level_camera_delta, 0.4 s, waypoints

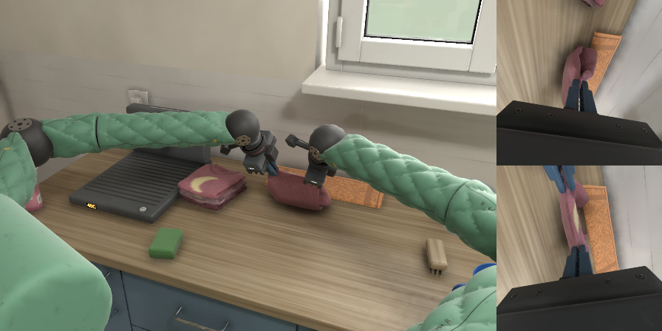R 160 613 1069, -6 79 61, 34 -56 76, 3. L 57 614 1119, 39 81 43, 34 -56 75, 5. Camera 744, -1 47 88, 100 2 0

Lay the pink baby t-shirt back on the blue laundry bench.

R466571423484500507497 L465570424484500507499
